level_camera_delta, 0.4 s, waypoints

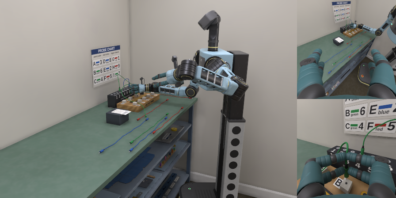R -163 553 2160, -100 5 -8, -8 0 100, 0, tips 19 -6 107, 19 6 108, -19 10 107, -19 -10 108. L 92 293 1297, -31 40 86, 94 0 33, 112, tips 19 66 131, 19 -66 131, -19 -66 131, -19 66 131. Base. Camera 685, 0 28 96, 100 0 0

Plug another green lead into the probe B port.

R500505500500500499500t500509492i500486488m500486488r500515488 L500500500500500500500t500500500
